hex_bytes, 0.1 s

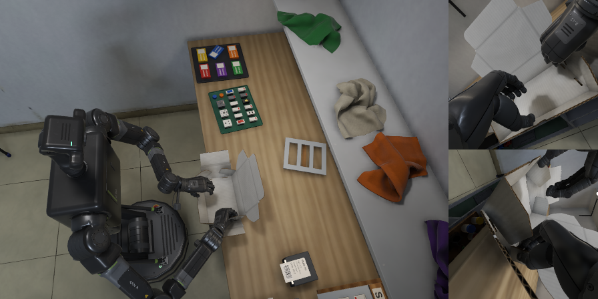R 79 1387 371, 64 75 17, -24 -1 97, 0, tips 13 40 124, 21 53 125, 3 52 124, -12 52 121, -28 50 109. L -49 1343 477, 23 97 5, -95 23 -18, 47, tips 15 -16 124, 21 -78 126, 4 -78 125, -13 -78 122, -27 -80 109. Base. Camera 2234, 3 88 47, 100 -3 0

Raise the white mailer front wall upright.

800800800800800800FFF8008008008008008008008008008008008008008008007C08B87EE86F8017FE8E080080080080080080080081480080080E80080080F800800800800
